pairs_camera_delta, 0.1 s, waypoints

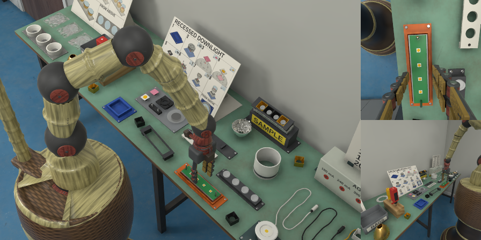R 77 202 1726, 0 67 74, 75 -49 44, 50. Base. Camera 2287, -1 -67 -74

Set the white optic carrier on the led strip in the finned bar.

position x=-2 y=-77 z=+28 rotation rx=-0.3 ry=-0.1 rz=+0.1 | base forward=+0 left=+0 turn_left=+0.0
